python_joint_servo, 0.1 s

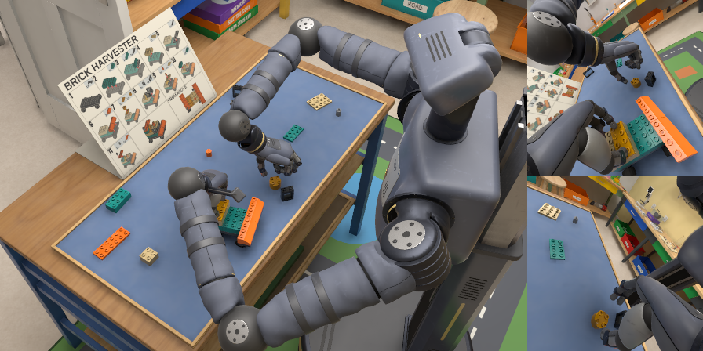R joints 91 25 -103 98 116 -103 -131, 392 -119 811, 0 -1 -100, -91 -42 0, 49, tips 15 15 124, 24 79 125, 6 79 125, -10 40 67, -21 39 60. L joints 64 33 -60 97 91 -76 -34, 494 48 840, -3 0 -100, 0 100 0, 21, tips 16 -23 124, 15 -74 125, 7 -45 63, -10 -43 56, -22 -41 51. Torso joints 566. Base. Camera 191 772 1859, 17 -63 -76, -97 -25 0
right.servo_j([1.585, 0.431, -1.791, 1.716, 2.033, -1.797, -2.284])
right.gripper.move(0.049)
right.move_thumb(0.015, 0.015, 0.124)
right.move_index(0.024, 0.079, 0.125)
right.move_middle(0.006, 0.079, 0.125)
right.move_ring(-0.010, 0.040, 0.067)
right.move_little(-0.021, 0.039, 0.060)
left.servo_j([1.113, 0.571, -1.052, 1.689, 1.595, -1.330, -0.590])
left.gripper.move(0.021)
left.move_thumb(0.016, -0.023, 0.124)
left.move_index(0.015, -0.074, 0.125)
left.move_middle(0.007, -0.045, 0.063)
left.move_ring(-0.010, -0.043, 0.056)
left.move_little(-0.022, -0.041, 0.051)
torso.move(0.566)
base.move(0.000, 0.000, 0.000)

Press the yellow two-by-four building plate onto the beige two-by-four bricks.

right.servo_j([1.587, 0.430, -1.790, 1.711, 2.035, -1.801, -2.287])
right.move_thumb(0.015, 0.014, 0.124)
right.move_index(0.023, 0.078, 0.125)
left.servo_j([1.113, 0.568, -1.056, 1.677, 1.592, -1.338, -0.595])
left.gripper.move(0.006)
left.move_thumb(0.016, -0.033, 0.122)
left.move_index(0.016, -0.065, 0.124)
left.move_middle(0.007, -0.045, 0.064)
left.move_little(-0.021, -0.042, 0.052)
torso.move(0.565)
